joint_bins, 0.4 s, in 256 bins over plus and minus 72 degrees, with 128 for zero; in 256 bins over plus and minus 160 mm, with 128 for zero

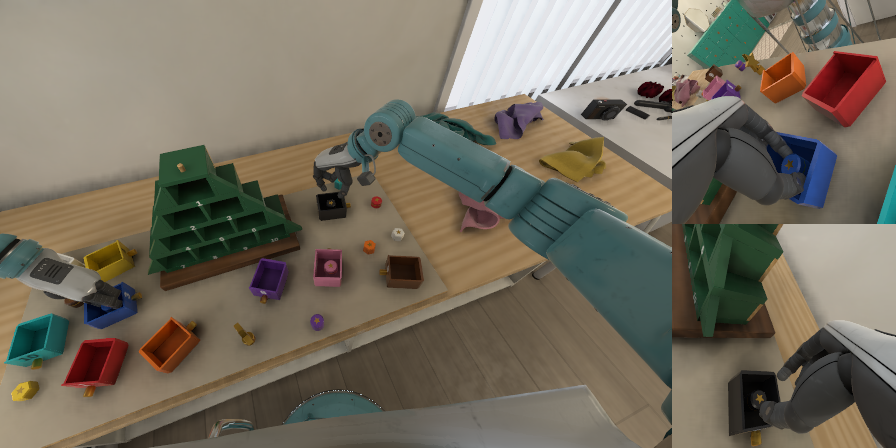R joints 68 22 -62 79 64 -61 -8, 585 -49 858, 0 0 -100, 58 81 0, 17, tips 15 24 124, 15 70 125, 6 43 74. L joints 45 71 -52 82 113 -82 -106, 388 415 802, 0 0 -100, 25 97 0, 10, tips 16 -29 124, 16 -64 125, 7 -44 66. Torso joints 269. Base. Camera 156 -8 1314, 59 -7 -81, -12 -99 0

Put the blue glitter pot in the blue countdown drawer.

128 128 128 128 128 128 128 47 128 128 128 128 128 128 128 128 128 128 129 128 129 128 128 129 41 128 137 130 127 119 130 128 128 129 128 128 128 128
